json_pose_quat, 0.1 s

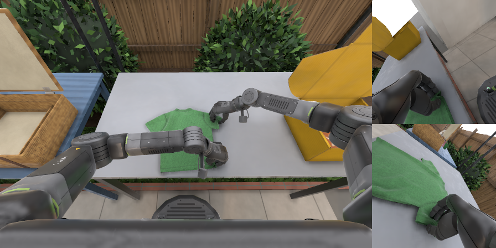R 517 -158 16, 2 5 -100, 34 94 5, 18, tips 15 28 125, 21 62 125, 4 59 126, -12 60 122, -27 64 110. L 293 -123 15, 0 3 -100, -10 99 3, 12, tips 15 -31 124, 21 -59 126, 4 -56 126, -13 -53 122, -27 -58 109. Base. Head 0 54. Camera 72 -2 632, 57 0 -82, 0 -100 0
{"right": {"position": [0.517, -0.158, 0.016], "rotation": [0.004, 0.172, 0.985, 0.025], "gripper": 0.018, "thumb": [0.015, 0.028, 0.125], "index": [0.021, 0.062, 0.125], "middle": [0.004, 0.059, 0.126], "ring": [-0.012, 0.060, 0.122], "little": [-0.027, 0.064, 0.110]}, "left": {"position": [0.293, -0.123, 0.015], "rotation": [0.000, 0.048, -0.999, -0.015], "gripper": 0.012, "thumb": [0.015, -0.031, 0.124], "index": [0.021, -0.059, 0.126], "middle": [0.004, -0.056, 0.126], "ring": [-0.013, -0.053, 0.122], "little": [-0.027, -0.058, 0.109]}, "base": [0.000, 0.000, 0.000], "head": [0.001, 0.949]}

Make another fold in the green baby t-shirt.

{"right": {"position": [0.517, -0.155, 0.014], "rotation": [0.004, 0.172, 0.985, 0.027], "gripper": 0.007, "thumb": [0.015, 0.035, 0.124], "index": [0.021, 0.057, 0.125], "middle": [0.004, 0.053, 0.126], "ring": [-0.012, 0.055, 0.122], "little": [-0.027, 0.058, 0.110]}, "left": {"position": [0.293, -0.119, 0.013], "rotation": [0.001, 0.049, -0.999, -0.017], "gripper": 0.003, "thumb": [0.015, -0.036, 0.124], "index": [0.021, -0.054, 0.126], "middle": [0.004, -0.051, 0.126], "ring": [-0.013, -0.047, 0.121], "little": [-0.027, -0.053, 0.109]}, "head": [0.002, 0.948]}
